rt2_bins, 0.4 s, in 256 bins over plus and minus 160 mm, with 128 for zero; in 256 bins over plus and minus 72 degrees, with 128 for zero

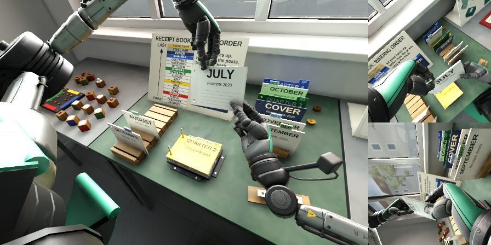R 468 175 968, 20 84 51, 91 4 -42, 2, tips 15 37 125, 24 53 126, 7 54 126, -10 40 66, -21 39 60. L 498 279 1038, -41 -19 -89, -91 10 40, 0, tips 15 -39 124, 24 -54 125, 5 -52 125, -11 -43 56, -22 -41 51. Base. Head 38 36. Camera 152 54 1240, 52 50 -70, 60 -79 -12

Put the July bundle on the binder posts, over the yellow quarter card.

0 128 128 128 128 128 128 254 130 142 122 127 122 126 127 121 125 128 128 124 129 128 125 129 129 130 128 128 128 255 128 146 135 130 120 131 127 119 132 128 128 128 128 128 128 128 128 128 128 128
